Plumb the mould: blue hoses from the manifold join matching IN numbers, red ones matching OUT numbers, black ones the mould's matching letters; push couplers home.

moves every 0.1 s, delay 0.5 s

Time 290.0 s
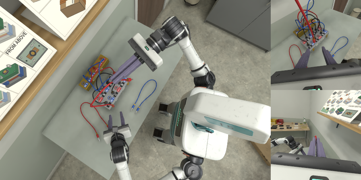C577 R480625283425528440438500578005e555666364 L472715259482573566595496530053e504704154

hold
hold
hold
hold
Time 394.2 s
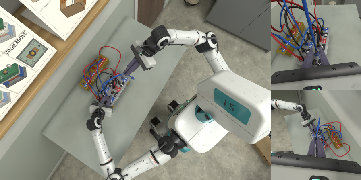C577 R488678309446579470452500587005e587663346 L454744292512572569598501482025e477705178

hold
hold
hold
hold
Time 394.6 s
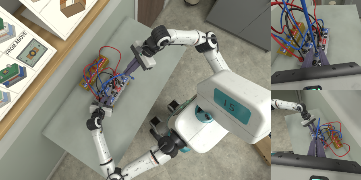C577 R488678309446579470452500587005e587663346 L454744292511572568598502482025e477705178

hold
L500508499498500499500
L500514498497501499500
L501523497496501499500
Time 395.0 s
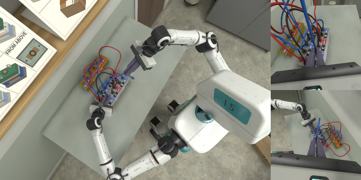C577 R488678309446579470452500587005e587663346 L454744292511572569598502482008e477705178

L501531497494500499500
L501532496493500498500
L502533495492501498500
L502534495
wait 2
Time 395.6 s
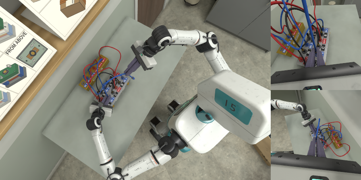C577 R488678309446579471452499587005e587663346 L454745292512572568598502481008e477706178

hold
L501518497496500499500
L500503499500500500500
L500500500
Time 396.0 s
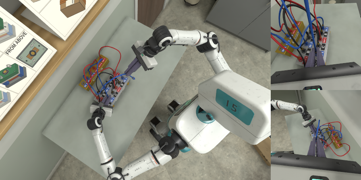C577 R489678309446579471452499587005e587663346 L454746292511572568598502482008e476706179

L500500500500500500500
hold
hold
hold
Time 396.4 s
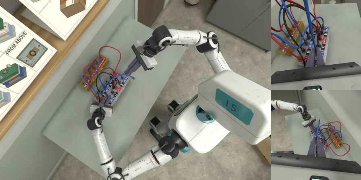C577 R489678309446579471452499587005e587663346 L454746292511572569598502482008e477706178

L500500500500500499517
hold
hold
L500500500500500500500
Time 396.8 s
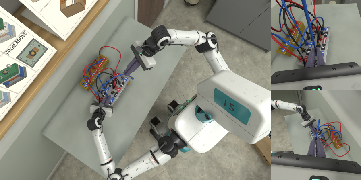C577 R488678309446579470451500587005e587663346 L454746292511572569598502482008e477706177

hold
hold
L500499499
L500496497
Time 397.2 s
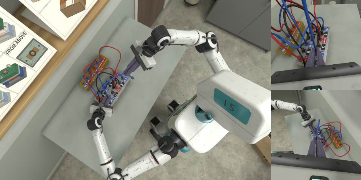C577 R488678309446579470452500587005e587663346 L454746292511572569598502482008e477706178

L499490493
L497483487
L497476481
L496468478
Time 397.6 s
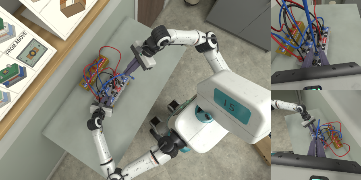C577 R488678309446579470452500587005e587663346 L454746292511572569598502482024e477706178

L498462479500500500524
L503462484500499499500
L512465492500497497500
L524471502500494495500
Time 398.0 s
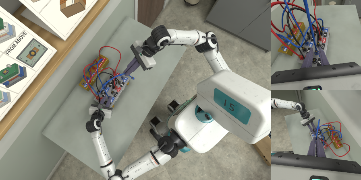C577 R488678309446579470451500587005e587663346 L454742289511572569598502482024e478703175

L533479511500492494500
L541485517500491493500
L545488520501490492500
L547490520501489491500
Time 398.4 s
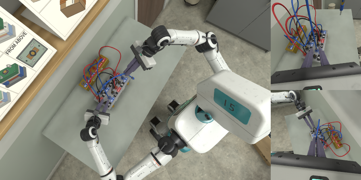C577 R488678309446579470451500587005e587663346 L453728281511571569598502482024e481699171

L547490520501489491500
Re500500500 L546490521501489491500e484506525
L545490520501489491500
L541491517501490492500
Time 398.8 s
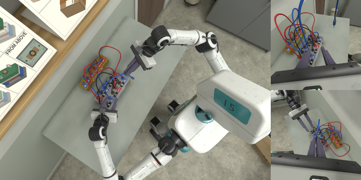C577 R488678309446579470452500587005e587663346 L467716284509571570600493494048e481698171

L534493515501492493500
L523495510500495495500
L513497506500497497500
hold
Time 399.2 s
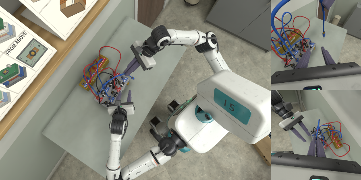C577 R488678309446579471452500587005e587663346 L488712293505569573598481511048e476701179

L502500500
hold
L500500500
hold
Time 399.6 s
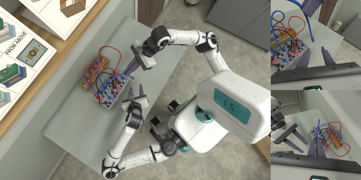C577 R488678309446579471452500587005e587663346 L502708300503568574593472522048e470701193

hold
L499501500
hold
hold
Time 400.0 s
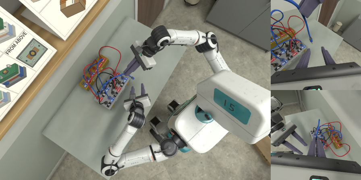C577 R488678309446579470452500587005e587663346 L504708300503567574593471523048e469701195

L495501504501500500487
L490501510502500502500
L486501516502500503500
L485500522502499503500
L488500524
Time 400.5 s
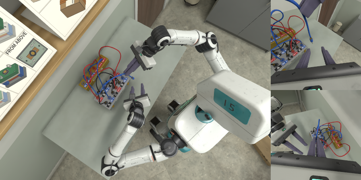C577 R488678309446579470452500587005e587663346 L503708300503567574593471523048e469701195

L492499522
L495499515501500500500
L497499509
L499499504
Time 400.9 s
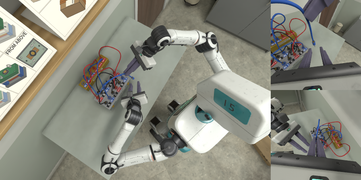C577 R488678309446579471452500587005e587663346 L499709306501566575594473523035e469703197

hold
hold
L500500500500500500465
hold
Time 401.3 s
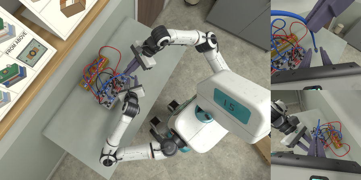C577 R488678309446579470452500587005e587663346 L495709314500565576594473523035e467704205

hold
hold
hold
hold
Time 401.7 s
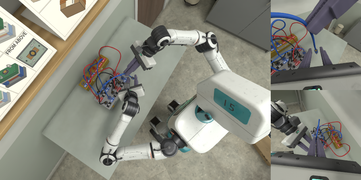C577 R488678309446579470452500587005e587663346 L495708315500565576594473523035e467704206

hold
hold
R500500500500500500517
hold
hold
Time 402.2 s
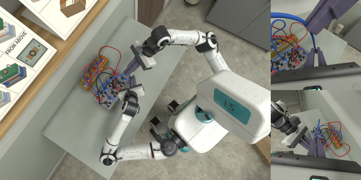C577 R488678309446579470452500587005e587663346 L495708315500565576594473523013e467704206

hold
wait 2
R501498501
R503495502
R508490504
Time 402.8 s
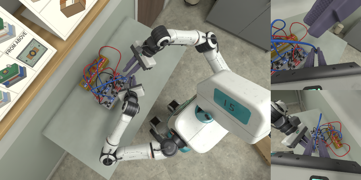C577 R488678309446579470452500587022e587663346 L495708315500565576594473523013e467704206

R514485507
R519483510
R525483513
R524485513
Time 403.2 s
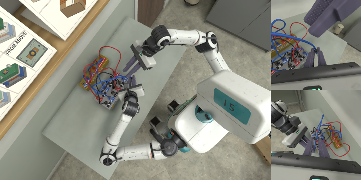C577 R488678309446579470452500587022e587663346 L495708315500565576594473523013e467704206

R518490510
R510495505
hold
hold
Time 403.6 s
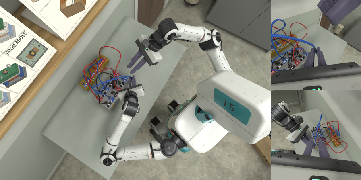C577 R495671313446579471452499588022e590661348 L495708315500565576594473523013e467704206

R500500500
hold
R499500499 L499500499 B500500499
R498500498500499500500 L498500498500499500500 B500500496
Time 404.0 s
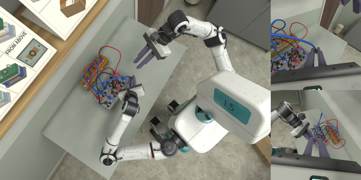C577 R502667317446579470452500587022e596660351 L495708315500565576594473523013e467704206

R497500497 L498500496 B500500492
R497500496499499500500 L498500496500499501500 B500500488
R496500495500498500500 L496500495500498501500 B500500484
R495500493500497500500 L495500493500498500500 B500500482
R494500491500497500500 L494500490500497500500 B500500480
R493500490500497500500 L492500488500497500500 B500500480
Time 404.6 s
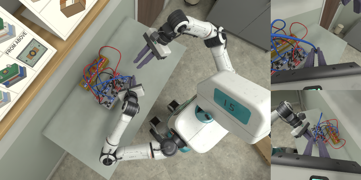C577 R502667317446579470451500587022e596659351 L495708315500565576594473523013e467704206

R492499489500497500500 L492500488500497500500 B500500480
R491500488500497500500 L492500488500497500500 B500500482
R491500488500497500500 L491500488500496500500 B500500485
R492500489500497500500 L492500489500496500500 B500500488
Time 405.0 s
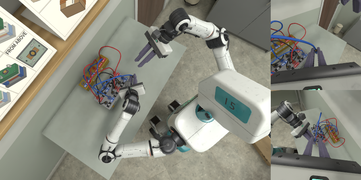C577 R503667319446579471453500588022e599659349 L497708317501565576594474521013e465704209

R493500491500497500500 L493500490500497500500 B500500492
R494500493500498500500 L495500492
R495500494500498500500 L496500493499499500500
R496500495 L496500495500498500500
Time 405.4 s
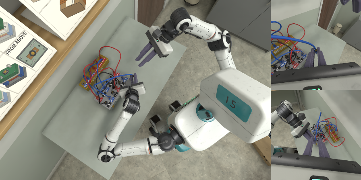C577 R504667320446579472454500589022e600659346 L497708318502564576594474520013e464703210

L497500497
hold
R499500500
R499500500500499500500
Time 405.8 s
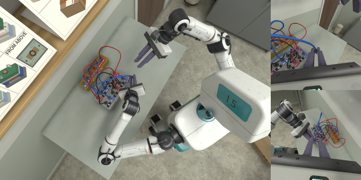C577 R502667318446579470452500588022e599658343 L496708315501565576594474522013e464702207

hold
hold
R504501503500501500529 L496499496
R510504508500503501500 L491497490
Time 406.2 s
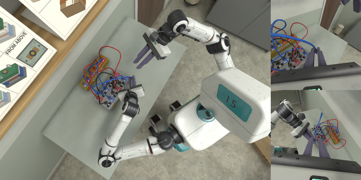C577 R502667316447579470451500587022e598658342 L495708314499564576594474523013e465702205

R519507516500506501500 L483495481499501501500
R528510522500509501500 L476493473499502502500
R535513526500511502500 L469491466499502503500
R539515529499512502500 L464489463499502503500
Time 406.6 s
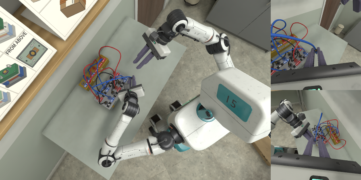C577 R501667316447579470451500587022e598658341 L495708314499564576594474523013e465702205

R541516532499513501500 L461489463498502503500
R541517532500513501500 L459489465498502504500
R541516532500513501500 L457489469498502504500e512497486
R541516531500513501500 L455487473498502504500e501502499
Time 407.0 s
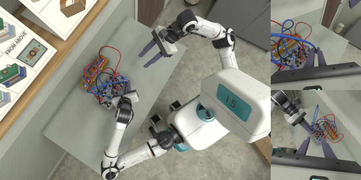C577 R511671324442578476461499592051e608661350 L486706304500565576595476521013e470699192

R541516532500512501500 L452487481498502504500
R541516532499512501500 L450487490498503505500
R541516532499513502500 L450486501497503505500
R541516532500513501500 L451486511497502505500
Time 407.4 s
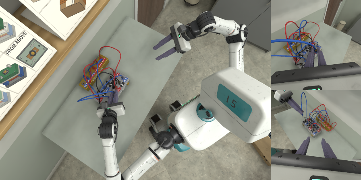C577 R529678339436576488480499598051e630668361 L469701288499566575596480519013e482692174

R542515533500513501500e545515490 L453487522498501504500e468512564
R541515532500513501500e544515487 L455488530498501504500e475503567
R538514528500511501500e538515486 L460488537498502505500
R532513524500510501500 L463489542498501505500
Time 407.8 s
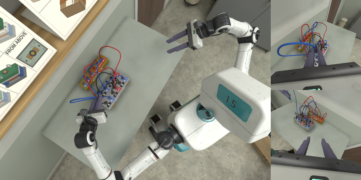C577 R547685353432573500500499600051e651676364 L448695281499568573598486515013e479694177

R522509517500507501500 L465493544498501504500
R513505510500504500500 L467498545499501504500
R506502505 L471507543499501504500
L474516539499500504500
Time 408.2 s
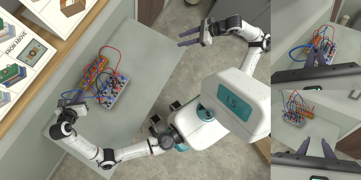C577 R565692367431571514519499598051e672683361 L427689290498570571599491511013e465698203

L481528530499500503500
L487538520
L493547510
L498552503500500501500
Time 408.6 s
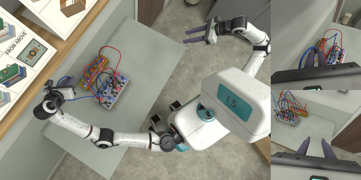C577 R573695374432571520528500596051e682688356 L413687308498571570600496508013e463689229

L500552501
L501549501
L501546500
L501542500
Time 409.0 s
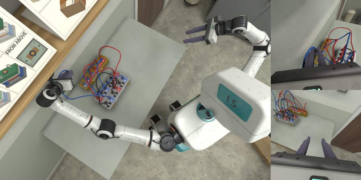C577 R574695374432571520528500596051e682688356 L405701319496572569600499507013e464688240

L500536500
L500530500
L500521500
L500512500
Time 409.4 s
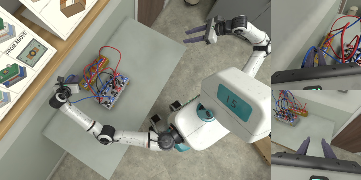C577 R574695374432571520528500596051e682688356 L405723319495572569600499507013e462704231

L500505500
hold
hold
L498505498
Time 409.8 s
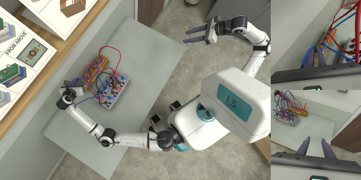C577 R574695374432571520528500596051e682688356 L405738319496572569600499507013e463712227

L497510496500500501500
L497513498
L498512501
L500511502
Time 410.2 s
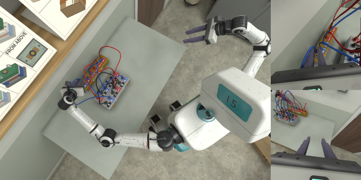C577 R574695374432571520528500596051e682688356 L405740319496572569600499507013e463713226

L500510501
hold
L500502500
hold
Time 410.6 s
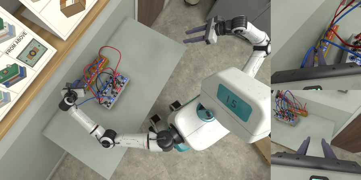C577 R574695374432571520528500596051e682688356 L404745318495572569600500507013e464714225

hold
L500510500499500499500
L500519499497500499500
L500529498495500499500
L500534497494500498500
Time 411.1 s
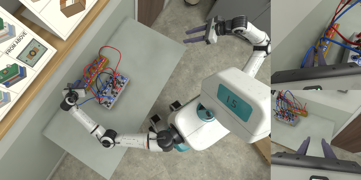C577 R574695374432571520528500596051e682688356 L404748319495572569600500507013e464716225

L499542496492500498500
L499546496491501498500
L499539496
L499539495492500498500
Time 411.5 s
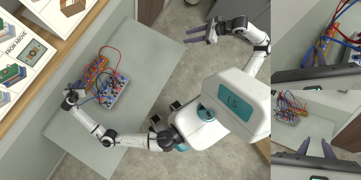C577 R574695374432571520528500596051e682688356 L404750319495572569600500507013e464716226

hold
hold
L500519498495500499500
L500503499499500500500
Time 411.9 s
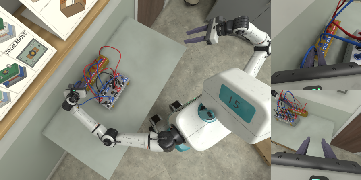C577 R575695373432570520528500596051e682688356 L404753319496572569600500507013e464717227

L500499500500500500500
L500498500
hold
hold
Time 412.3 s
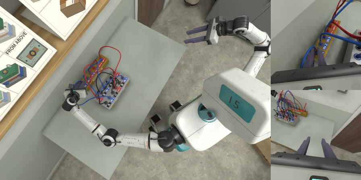C577 R575695373432570520528500596051e682688356 L404753319495572569600500507013e464717227

L500498500500500500512
hold
hold
hold
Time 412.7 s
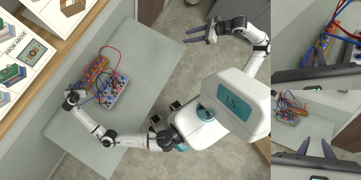C577 R573695374432571520528500596051e682688356 L404753319495572569600500507013e464718225

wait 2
R501501500500500500510 L500501499
R506501499499501500500 L500498496
R513501498499503500500 L501493493
R525501496500506499500 L501486487
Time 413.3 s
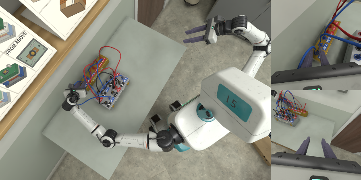C577 R574695374432571520528500596051e682688356 L404752319495572569600500507025e464717225

R536502494499508498500 L501479481
R546503493499509497500 L502472476
R551503492499510497540 L502467474
R553504491498511497540 L502464474500500500500
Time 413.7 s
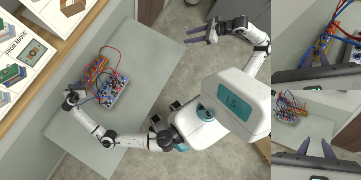C577 R575695374433571520529500596051e683688355 L404752318495572569600500507025e464717224

R553504491498512497540 L502460476
R548503493499510497527 L502457478
R541503494499508497500 L501454479
R529502495498506498500 L502453481
